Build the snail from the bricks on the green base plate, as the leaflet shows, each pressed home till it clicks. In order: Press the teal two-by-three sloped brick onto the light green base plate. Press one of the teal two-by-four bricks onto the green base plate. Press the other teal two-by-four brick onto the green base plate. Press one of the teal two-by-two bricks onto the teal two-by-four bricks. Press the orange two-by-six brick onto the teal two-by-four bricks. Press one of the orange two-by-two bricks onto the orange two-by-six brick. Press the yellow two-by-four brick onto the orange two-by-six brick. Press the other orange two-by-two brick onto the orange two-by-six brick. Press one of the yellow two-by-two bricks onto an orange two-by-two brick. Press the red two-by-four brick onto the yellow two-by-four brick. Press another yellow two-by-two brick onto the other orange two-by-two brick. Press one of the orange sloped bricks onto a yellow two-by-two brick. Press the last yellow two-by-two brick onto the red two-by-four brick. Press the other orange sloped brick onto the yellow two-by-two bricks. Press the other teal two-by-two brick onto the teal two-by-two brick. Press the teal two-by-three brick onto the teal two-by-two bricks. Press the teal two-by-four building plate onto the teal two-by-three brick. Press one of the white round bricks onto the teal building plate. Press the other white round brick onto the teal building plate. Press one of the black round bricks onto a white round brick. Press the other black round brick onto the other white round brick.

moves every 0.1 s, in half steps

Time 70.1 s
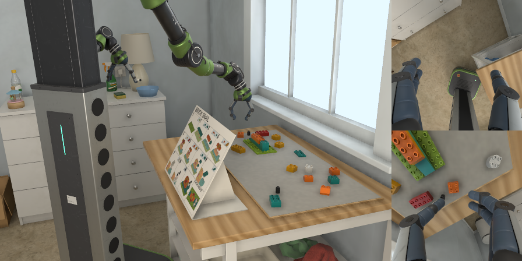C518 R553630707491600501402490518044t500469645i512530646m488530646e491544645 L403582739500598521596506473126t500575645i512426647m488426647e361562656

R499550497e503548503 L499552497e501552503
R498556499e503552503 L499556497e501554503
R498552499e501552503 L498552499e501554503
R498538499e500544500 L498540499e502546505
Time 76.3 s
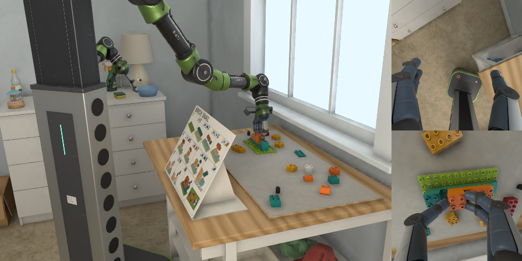C518 R572640665497599511479489597025t500479643i512522645m488522646e501559630 L403595739500598521596506473126t500575645i512426647m488426647e361574657

R500498500t500499500i500501500m500501500
R498496499t500498500i500502500m500502500
Rt500497500i500503500m500503500
hold
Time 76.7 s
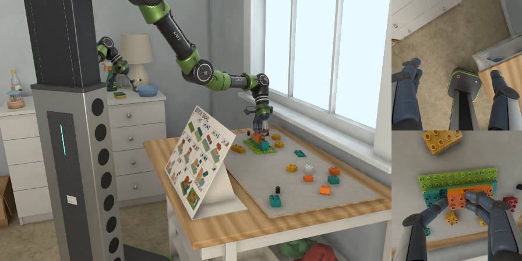C518 R572640665496599511479489597030t500477644i512524646m488524646e501559630 L403595739500598521596506473126t500575645i512426647m488426647e361574657

Ri500502500m500502500
R499498497t500499500m500502500
Rt500497501i500502500m500502500
Rt500496501m500502500
R498494499i500502501 L498494499
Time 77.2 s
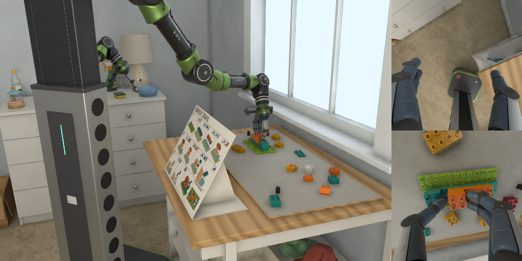C518 R572640665496599511479489597038t500472645i512527646m488527646e501559630 L403595739500598521596506473126t500575645i512426647m488426647e361574657

R498480499t500498501m500501501e501480503 L498482499e501482503
R498462499e501462503 L498464499e501464503
R498446499e502448501 L498448499e501450503
R498440499e500446500 L496442498e501446503
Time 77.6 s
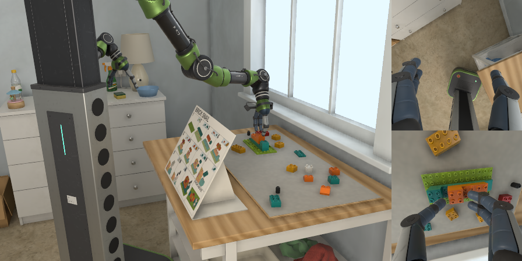C518 R572634665496599511479489597040t500471645i512528647m488528647e501554630 L403589739500598521596506473126t500575645i512426647m488426647e361570657

R498444499e502446501 L496446498e501446503
R498458499e503450503 L498458499e500454500
hold
hold
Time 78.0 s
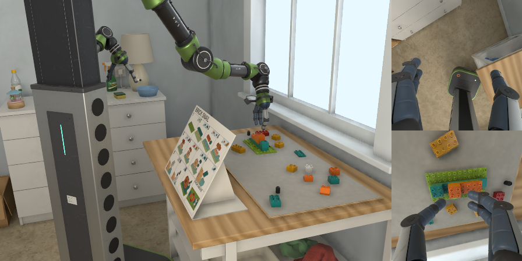C518 R572628665496599511479489597040t500471645i512528647m488528647e501546630 L403582739500598521596506473126t500575645i512426647m488426647e361562657

hold
hold
R481502493501494498500t500493500i500506500m500507500
R459512488499486497500t500485500i500515500m500515500
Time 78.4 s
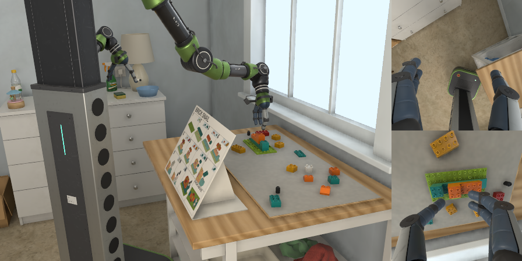C518 R571628665496599511477488597047t500467646i512531647m488531647e500547629 L403582739500598521596506473126t500575645i512426647m488426647e361562657

R420526477496470498500t500482500i500518500m500518500
R393538469495458498500
R380548465493452497500t500494500
R386550465494456495500
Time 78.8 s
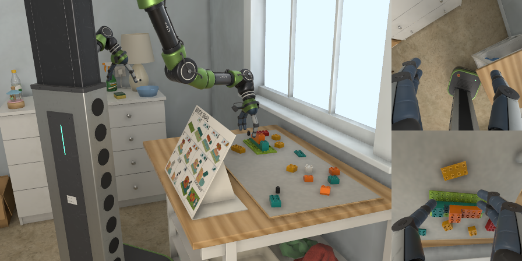C518 R554634660496600507455492589077t500452646i512547647m488547647e485556621 L403582739500598521596506473126t500575645i512426647m488426647e361562657

R413544473495466496500
R442536482499478497500
R471530491
R486526496
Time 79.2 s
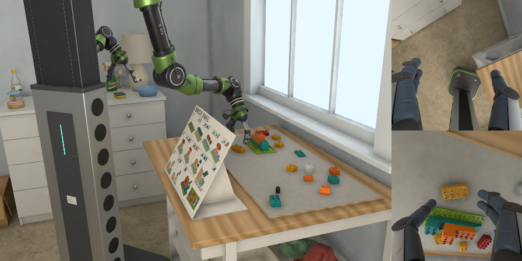C518 R545641657497600505444494583078t500452646i512547647m488547647e474559615 L403582739500598521596506473126t500575645i512426647m488426647e361562657

R496516498500498500500
hold
hold
hold
R498522499
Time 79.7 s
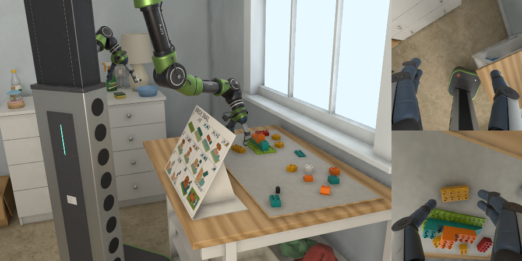C518 R544642657497600505444494583078t500452646i512547647m488547647e474559615 L403582739500598521596506473126t500575645i512426647m488426647e361562657

R500542500
R500548500
R500538500t500504500i500496500m500496500
R499524497t500512500i500488500m500489500
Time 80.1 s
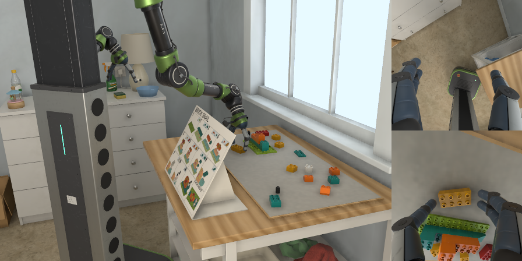C518 R545649657496600505444494583077t500453646i512546647m488546647e476559617 L403582739500598521596506473126t500575645i512426647m488426647e361562657

R499512497i500488500m500489500
Rt500503500i500497500m500497500
Rt500514497i500489498m500489498
Rt500528492i500479495m500479495
